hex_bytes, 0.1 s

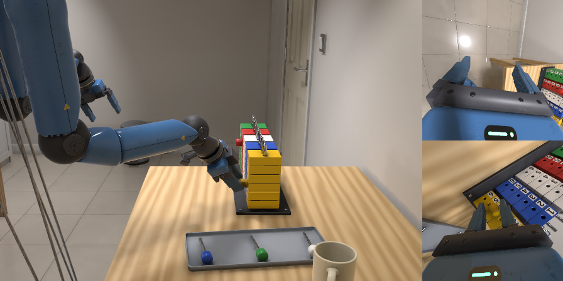R 72 443 1099, 51 76 41, 0 -47 88, 32. L -383 346 1512, 36 88 31, 93 -33 -14, 94. Base. Camera 529, 0 28 96, 100 0 0

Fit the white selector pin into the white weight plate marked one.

8517BE78582483772C8FA800800800800800800000800800800
